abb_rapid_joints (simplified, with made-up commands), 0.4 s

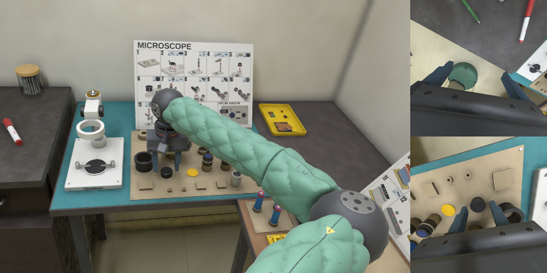R joints 87 48 -92 95 87 -85 -147, 837 -281 31, 0 0 -100, -23 97 0, 50. L joints 90 53 -71 117 -82 106 -86, 671 238 255, 0 0 -100, 50 -87 0, 110. Torso joints 561. Camera 117 -381 680, 81 0 -59, 7 -99 10
T_ROB_R: MoveAbsJ [86.6,48.0,-91.6,94.8,87.0,-85.4,-146.7], v10, fine, tool0;
T_ROB_R: g_MoveTo 50.1;
T_ROB_L: MoveAbsJ [90.2,53.1,-71.4,116.7,-81.8,106.3,-85.5], v10, fine, tool0;
T_ROB_L: g_MoveTo 110.0;
Set_torso [561.1];

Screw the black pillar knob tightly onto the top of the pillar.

T_ROB_R: MoveAbsJ [85.5,47.9,-91.8,94.5,86.2,-84.6,-146.7], v40, fine, tool0;
